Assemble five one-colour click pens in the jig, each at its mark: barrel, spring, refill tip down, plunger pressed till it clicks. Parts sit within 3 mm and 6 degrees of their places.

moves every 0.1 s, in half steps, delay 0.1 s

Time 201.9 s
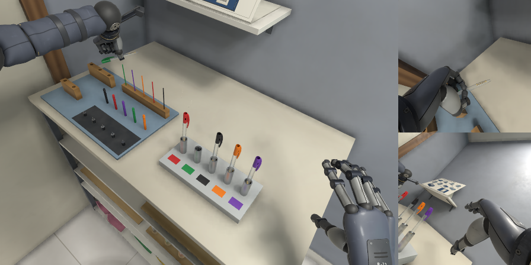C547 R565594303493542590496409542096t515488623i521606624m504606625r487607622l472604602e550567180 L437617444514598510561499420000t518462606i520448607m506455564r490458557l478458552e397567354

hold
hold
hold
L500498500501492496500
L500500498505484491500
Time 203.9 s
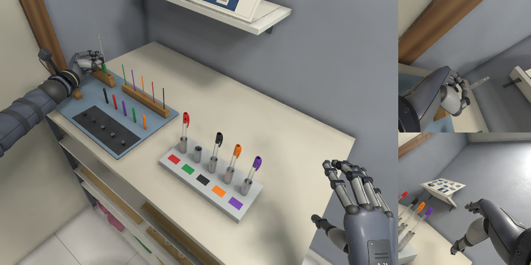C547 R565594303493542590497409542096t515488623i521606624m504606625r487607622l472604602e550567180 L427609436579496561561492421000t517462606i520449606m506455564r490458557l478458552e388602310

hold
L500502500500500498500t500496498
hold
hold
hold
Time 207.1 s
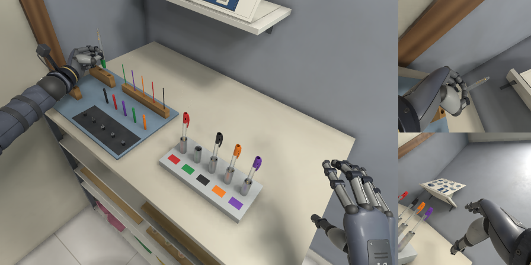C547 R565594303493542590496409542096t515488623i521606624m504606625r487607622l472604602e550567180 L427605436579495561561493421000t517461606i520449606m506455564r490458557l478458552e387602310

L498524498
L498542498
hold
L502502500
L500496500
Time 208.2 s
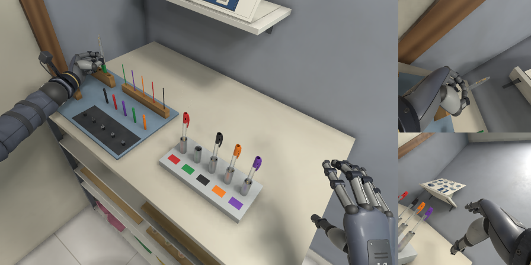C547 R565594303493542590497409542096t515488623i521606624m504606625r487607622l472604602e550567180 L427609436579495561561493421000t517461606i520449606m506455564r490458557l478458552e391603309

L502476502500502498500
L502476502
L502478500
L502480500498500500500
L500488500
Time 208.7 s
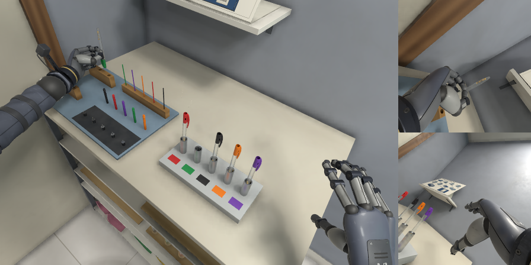C547 R565594303493542590496409542096t515488623i521606624m504606625r487607622l472604602e550567180 L427604436579495560560492420000t517461606i520449606m506455564r490458557l478458552e386602310

Lt501496498
hold
hold
L498532500
L498560498
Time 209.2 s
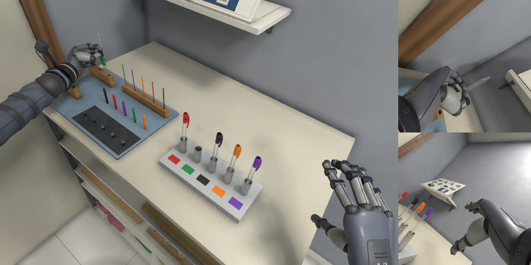C547 R565594303493542590496409542096t515488623i521606624m504606625r487607622l472604602e550567180 L427603436580495560560492420000t517461607i520449606m506455564r490458557l478458552e384601311

hold
L502506498
L500494498
hold
L498498500
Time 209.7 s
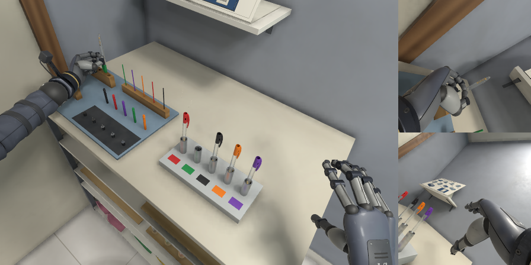C547 R565594303493542590496409542096t515488623i521606624m504606625r487607622l472604602e550567180 L427609435579495561560492420000t517461607i520449606m506455564r490458557l478458552e390602310

hold
hold
hold
L500488500
L500476502
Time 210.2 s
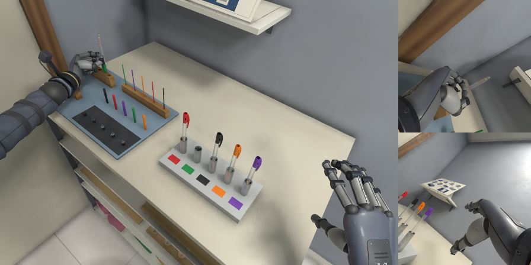C547 R565594303493542590497409542096t515488623i521606624m504606625r487607622l472604602e550567180 L427609436579495561560492420000t517461607i520449606m506455564r490458557l478458552e389602310

L500470502
L502470500
L500468502502498500500
L500472502
L500484502
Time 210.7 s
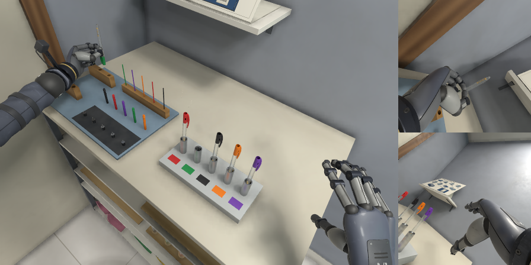C547 R565594303493542590496409542096t515488623i521606624m504606625r487607622l472604602e550567180 L427601436579495561561492421000t517461607i520449606m506455564r490458557l478458552e385601311

L500494500
hold
hold
L498544498
L495580497e563512489
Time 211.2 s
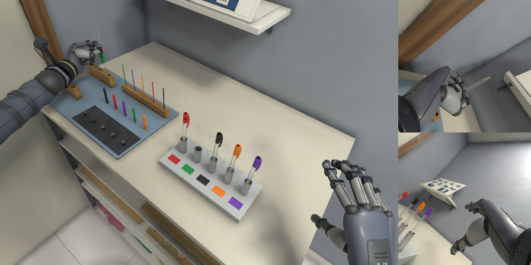C547 R565594303493542590496409542096t515488623i521606624m504606625r487607622l472604602e550567180 L427600436579495561561493421000t517461607i520449606m506455564r490458557l478458552e384601311

L499558496e547508491
L502510500e510500499
L500492500e494500501
Le496500499
hold
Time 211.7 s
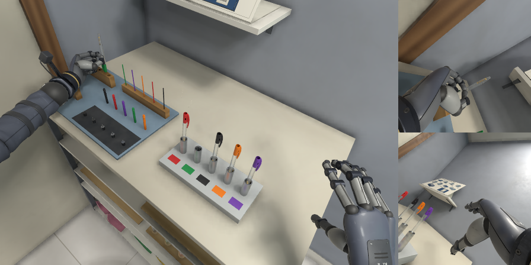C547 R565594303493542590496409542096t515488623i521606624m504606625r487607622l472604602e550567180 L427609436579494561561492421000t517461607i520449606m506455564r489458557l478458552e391603309

hold
hold
L502488502501500504500
L505472505501502508500
L509458507502502512500
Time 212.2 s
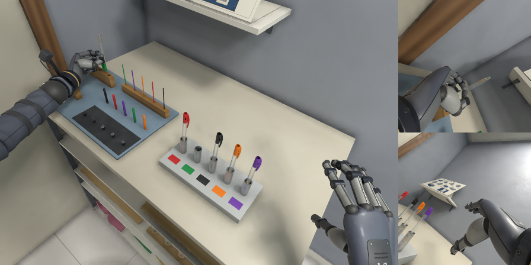C547 R565594303493542590497409542096t515488623i521606624m504606625r487607622l472604602e550567180 L427608436579496561561494421000t517461607i520449606m506455564r490458557l478458552e391603310

L511454508502502514500
L511458506502502512500
L509468505501500510500
L505482503
hold
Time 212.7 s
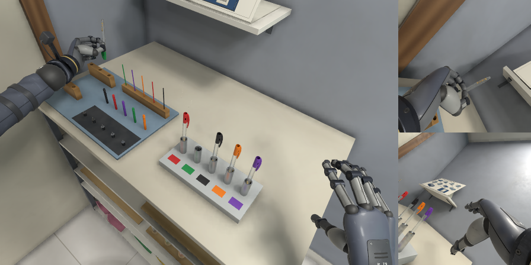C547 R565594303493542590496409542096t515488623i521606624m504606625r487607622l472604602e550567180 L430598438580503560560501420000t517461607i520449606m506455564r490458557l478458552e381599314

hold
hold
L489556496
L482606488
L492586487
L501524496
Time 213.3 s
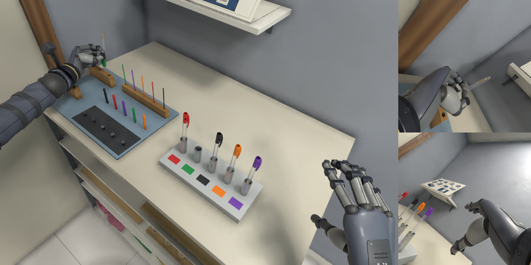C547 R565594303493542590496409542096t515488623i521606624m504606625r487607622l472604602e550567180 L428609437580503560560501420000t517461607i520449606m506455564r490458557l478458552e388602311

hold
hold
Lt502495497i500502500
hold
hold
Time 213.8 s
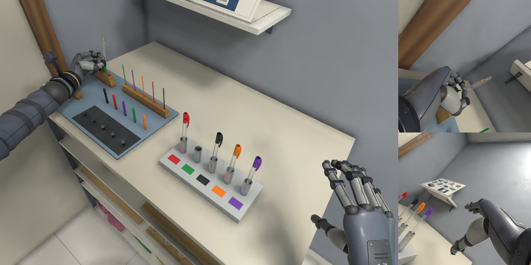C547 R565594303493542590496409542096t515488623i521606624m504606625r487607622l472604602e550567180 L428611436580503560560502420000t517461607i520449606m506455564r489458557l478458552e391602311

L500494502495500505500
L503480504491500509500
L505456509488500514500
L511442508483500519500
L517434508477500526500
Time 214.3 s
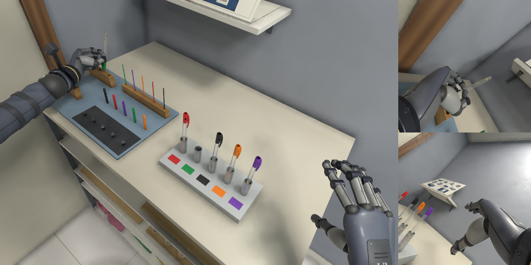C547 R565594303493542590497409542096t515488623i521606624m504606625r487607622l472604602e550567180 L429605438579513560560501420000t518461607i519449607m506455564r489458557l478458552e373595318

L521438503474500530500
L520454501474500530500e437402580
L520470497474502530500
L518480495476502532500
L517484493476502532500
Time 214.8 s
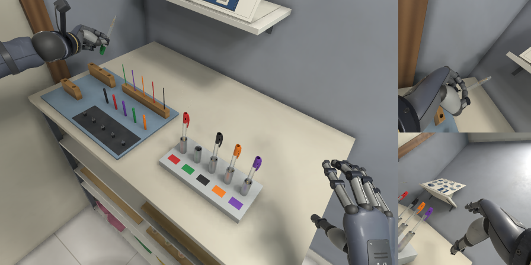C547 R565594303493542590497409542096t515488623i521606624m504606625r487607622l472604602e550567180 L434594438572543554561499421000t518461607i519449607m506455564r489458557l478458552e358576334

L519488493476500532500
L521488495476500532500
R500500500 L523492493476500530500
L523492493476500530500
L523492493476500530500t500495497
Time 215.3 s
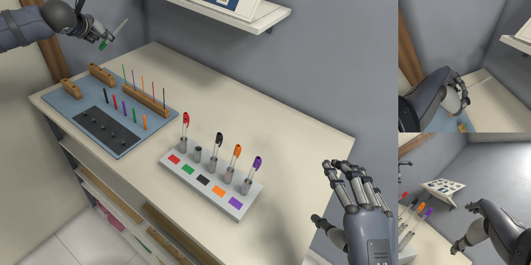C547 R565594303493542590496409542096t515488623i521606624m504606625r487607622l472604602e550567180 L438593436555572542561500421000t518461607i519449607m506455564r489458557l478458552e364568345

L523492491476502530500
L525494490476500532500
L527492488476500532500
L530490485476500532500e567476529
L530490483478502530500e559468528
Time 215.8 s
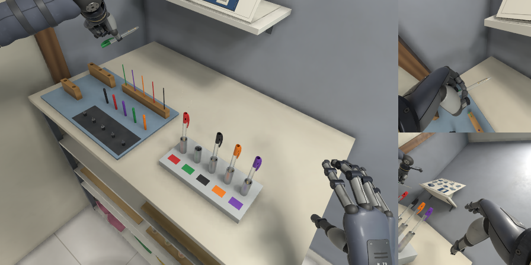C547 R565594303494542590496409542096t515488623i521606624m504606625r487607622l472604602e550567180 L443591432531592523561499420000t518461607i519449607m506455564r489458557l478458552e380564353

L526490482488512526500e537474519
L521492481497522523500e516486510
L521490479501528520500
L523488474503530520500
L524488472503530520500
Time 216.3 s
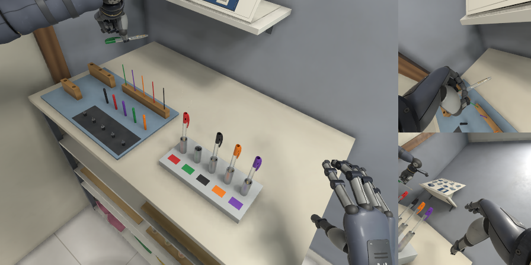C547 R565594303493542590496409542096t515488623i521606624m504606625r487607622l472604602e550567180 L450589426509599512546507412000t518461607i519449607m506455564r489458557l478458552e389558357

L528488470501530520500
L530486467501530520500
L530486467503530520500
L528486468503530518500
L528486468503530518500
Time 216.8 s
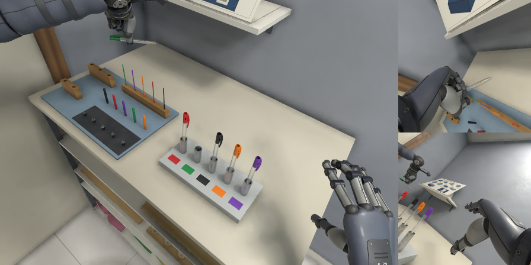C547 R565594303493542590497409542096t515488623i521606624m504606625r487607622l472604602e550567180 L456586418495599514521514403000t518461607i519449607m506455564r489458557l478458552e390557358

L528486468501530520500
L528486468501530520500
L529486465503528520500
L527488466503528520500e509486507
L528486468501530518500
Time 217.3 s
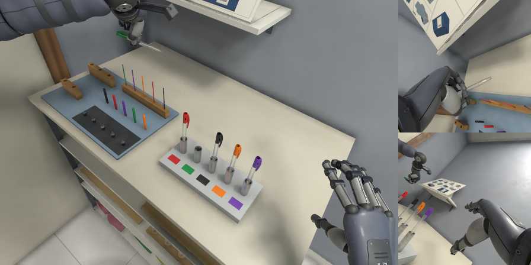C547 R565594303493542590496409542096t515488623i521606624m504606625r487607622l472604602e550566180 L463582410481596519491518402000t518461607i519449607m506455564r489458557l478458552e392556359

L528486468501530518500
L527488466503530520500
L527488466503530520500
L526488468501528518500t500496498i501503498
L526488468501528518500
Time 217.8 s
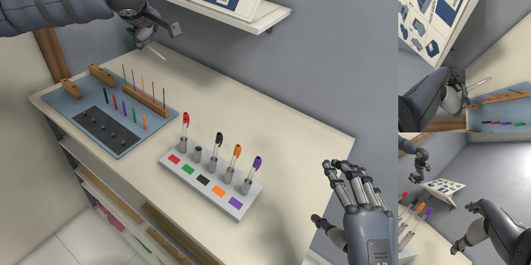C547 R565594303493542590496409542096t515488623i521606624m504606625r487607622l472604602e550567180 L470578401471591528461516409000t518461607i519449607m506455564r489458557l478458552e395553360

L526490468503528520500
L526490468503530520500
L524492468503530520500
L524494468501528518500
L524494470501528518500
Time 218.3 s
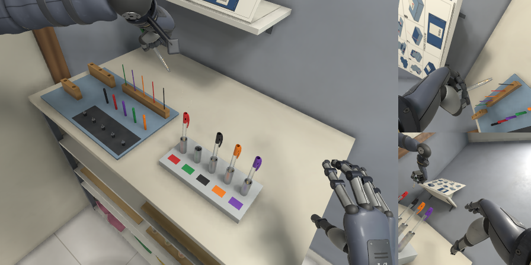C547 R565594303493542590497409542096t515488623i521606624m504606625r487607622l472604602e550567180 L477576393464585539436508424000t517461607i520449607m506455564r489458557l478458552e399550361

L524494470503528518500e515484504
L524496468508526513500
L521494467513526506500
L519496467514526502500
L520498469516524502500
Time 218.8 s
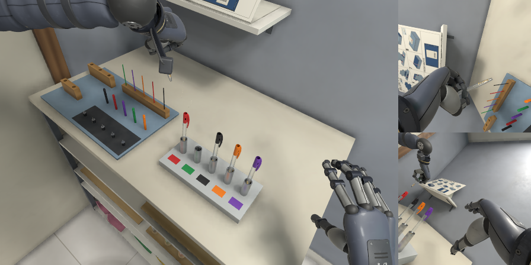C547 R565594303493542590497409542096t515488623i521606624m504606625r487607622l472604602e550566180 L483574385464577553418502442000t517461607i520449607m506455564r489458557l478458552e402548362

L520500471516524502500e499514496
L520500471516524500500
L518500471518524499500
L518500469518524499500
L518502469516524500500
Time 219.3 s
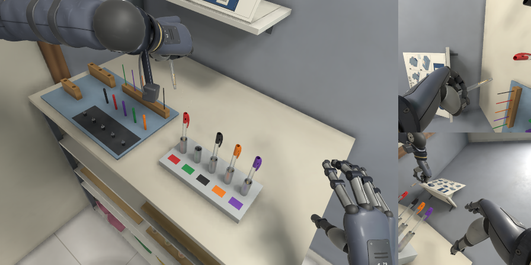C547 R565594303493542590497409542096t515488623i521606624m504606625r487607622l472604602e550567180 L489573377480565573407510465000t517461607i520449607m506455564r489458557l478458552e401551361

L518502471516524502500
L516502473516524502500
L516502473516524500500
L516504473516524500500
L517504475518524499500
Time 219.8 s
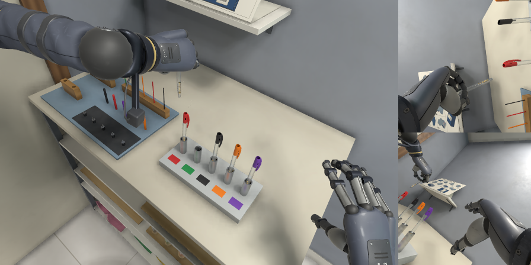C547 R565594303493542590497409542096t515488623i521606624m504606625r487607622l472604602e550567180 L494573370495555584402513486000t517461607i520449607m506455564r489458557l478458552e400552361

L516504473516522500500
L516504473516522502500
L518504473516524502500e496496501
L517504475516524500500e494494501
L515502476516524500500
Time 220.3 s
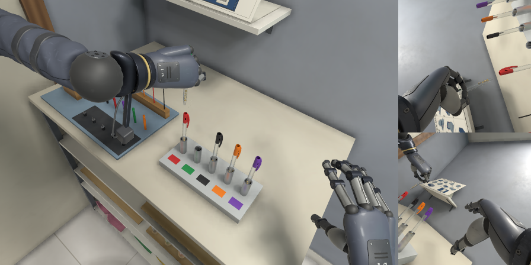C547 R565594303493542590497409542096t515488623i521606624m504606625r487607622l472604602e550566180 L500574363514541590401512510000t517461607i520449607m506455564r489458557l478458552e398552360

L515502478516522502500
L517502477516522502500
L517504477516522500500
L515504478514522500500
L515504478514524500500
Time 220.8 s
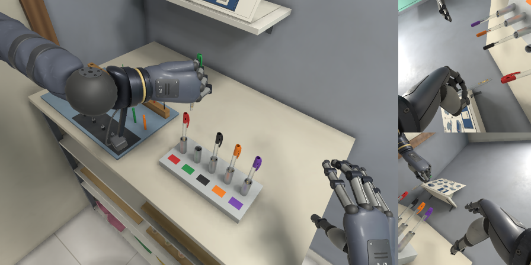C547 R565594303493542590497409542096t515488623i521606624m504606625r487607622l472604602e550566180 L505574357533527591406509532000t517461607i520449607m506455564r489458557l478458552e397552360

L513506480516524500500
L510508484514520500500
L505504491508512501500
hold
hold
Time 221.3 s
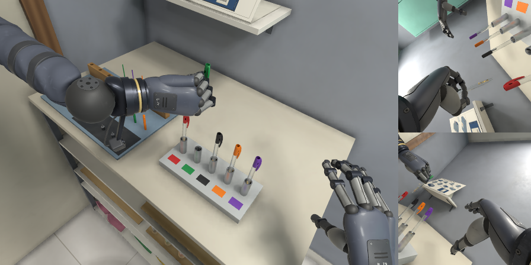C547 R565594303493542590496409542096t515488623i521606624m504606625r487607622l472604602e550566180 L508575352549516586413504549000t517461607i520449607m506455564r489458557l478458552e395552360

hold
L503504495506510501500
L506514489512518500500
L508544485508522501500e487510496
L508572483498524502500e488524490
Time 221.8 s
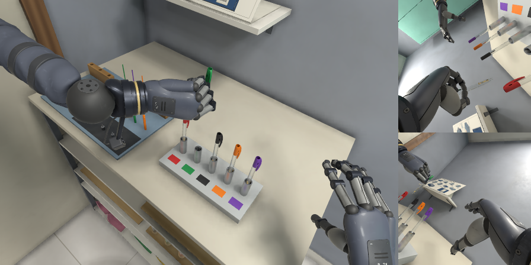C547 R565594303493542590496409542096t515488623i521606624m504606625r487607622l472604602e550566180 L510577350556512582417501556000t517461607i520449607m506455564r489458557l478458552e393552360

L503582490496522503500e482532487
L497580496496520503500
L496560499496516503500
L496540499496510503500
L500518500
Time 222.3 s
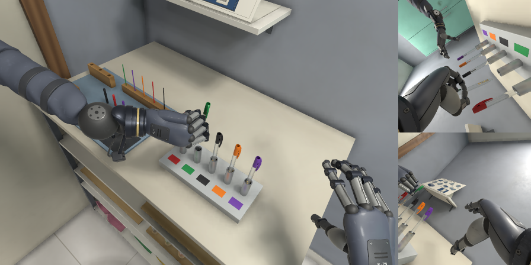C547 R565594303493542590496409542096t515488623i521606624m504606625r487607622l472604602e550566180 L510596348570516570429501570000t517461607i520449607m506455564r489458557l478458552e389561356

L500506500
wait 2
L500500500
hold
L500500500500500498500
L498502500499500494500
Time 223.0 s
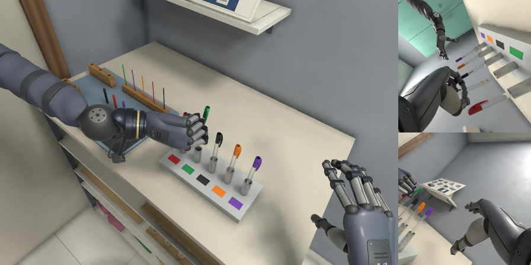C547 R565594303493542590496409542096t515488623i521606624m504606625r487607622l472604602e550567180 L510597348570516570429501571000t517461607i520449607m506455564r489458557l478458552e388562356

L498512500497500490500
L496526501496500486500
L496538499496500488500
L498548498e501530482
L502544500
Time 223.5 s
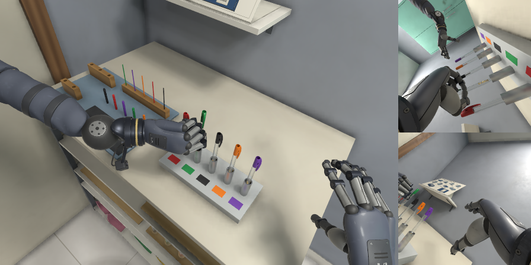C547 R565594303493542590496409542096t515488623i521606624m504606625r487607622l472604602e550567180 L510602348571512569430509570000t517461607i520449607m506455564r489458557l478458552e386569351

L504534499500500502500
L502520500t501498499i500502499
L500506500500500502500t500501500i500501500
Lt500502500i500498500
Lt500503500i500497500
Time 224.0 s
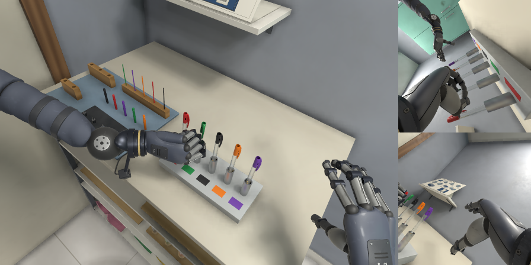C547 R565594303493542590496409542096t515488623i521606624m504606625r487607622l472604602e550567180 L510610348571513569429508570000t517462607i520449607m506455564r489458557l478458552e388572349

L500500500t500504500i500495500
Lt500507501i499490500m500501502r500500502l500500502
Lt500505500i498489500m500501505r500502503l500502504
Li498489501m500501507r501503504l500501503
Lt500500499i498494501m500500506r500502504l501501504
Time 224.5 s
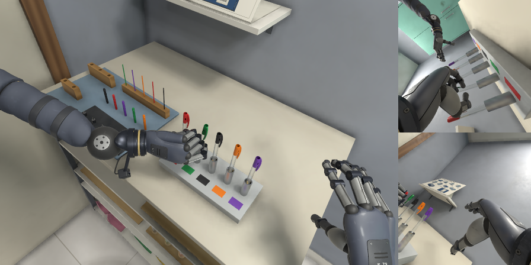C547 R565594303493542590496409542096t515488623i521606624m504606625r487607622l472604602e550567180 L510610348571513569429508570006t517469607i519439607m506456567r490458559l478459554e388572349

L500500500i499500501m500500504r500501503l501501503
Li500503501r500500502l501501503
Lm500500502r500500502
Li500502500
Lr500500502l500500501
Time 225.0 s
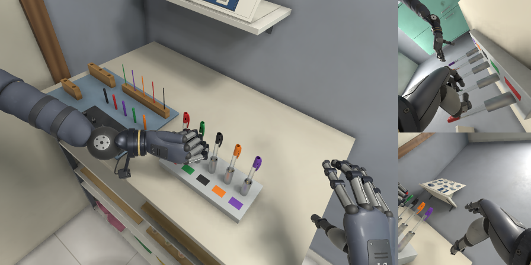C547 R565594303493542590497409542096t515488623i521606624m504606625r487607622l472604602e550567180 L510610348571513569429508570007t517469606i518436608m507457573r490461564l479461559e388572349

Lr500499501
L495500495r500499501
L488500488
L474496477
L463490465
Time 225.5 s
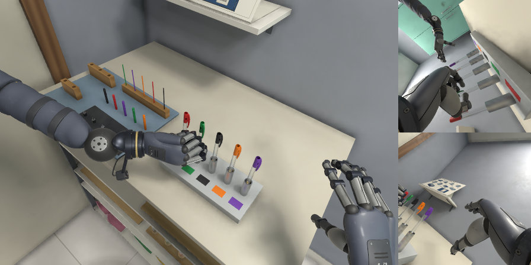C547 R565594303493542590497409542096t515488623i521606624m504606625r487607622l472604602e550567180 L509610346571513569430508570007t517469606i518437608m507457574r490460566l478461560e387572349

L465468467
L481434483e480466517
L497416496e492454527
L502420502
L502438500
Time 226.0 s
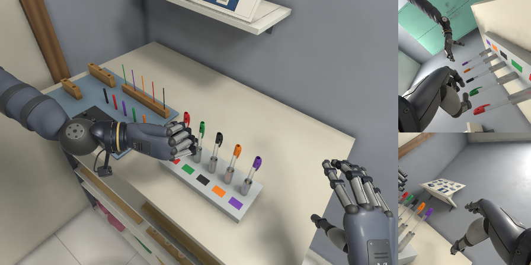C547 R565594303493542590496409542096t515488623i521606624m504606625r487607622l472604602e550566180 L503594341571513569429508570007t517469606i518437608m507457574r490460566l478461560e381564353

L500456500
L498474500
hold
L500498500
hold
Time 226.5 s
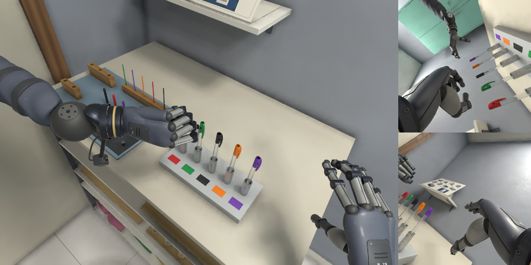C547 R565594303493542590496409542096t515488623i521606624m504606625r487607622l472604602e550566180 L503587341571513569429508570007t517469606i518437608m507457574r490460566l478461560e380561355

hold
L513500492500498502500t500501500i500500499
L530502481502494502500
L554506468505488503500e581524500
L572510455505484503500e608534492
L582510450507482505500e620538480
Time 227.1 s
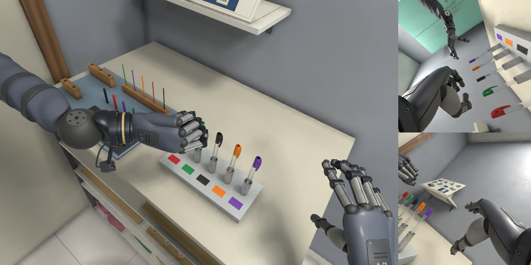C547 R565594303494542590496409542096t515488623i521606624m504606625r487607622l472604602e550566180 L511588336566512574425506566007t517469606i518437607m507457574r490460566l478461560e396566354

L578510452507482505500e615538469
L559508461505486503500e589528471
L537504474502490502500
L517500489
L504500497
